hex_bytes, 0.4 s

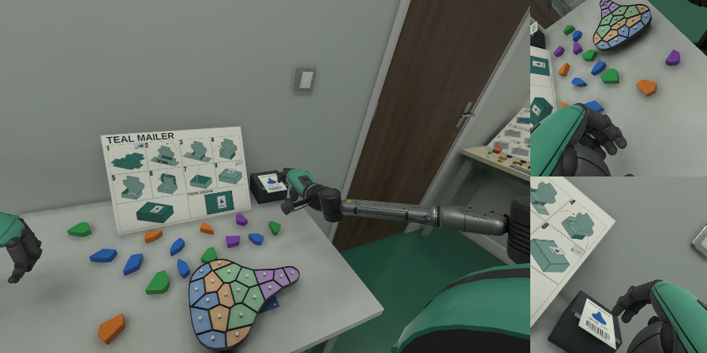R 93 415 592, -22 79 57, -28 -61 74, 55, tips 15 12 125, 24 82 125, 6 81 125, -10 40 66, -21 39 60. L -444 383 237, -19 96 -20, -87 -26 -42, 30, tips 15 -24 124, 21 -69 126, 4 -70 126, -13 -70 122, -27 -72 109. Base. Head -32 26. Camera 536, 4 53 85, 100 -7 0

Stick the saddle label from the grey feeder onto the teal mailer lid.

7D17C093D5CD8038039218018257FA7FE7DD8008007E07FA8008008007F48007F7800800800800800800AE0800800800800800800800800800800800800800800800800800800800800
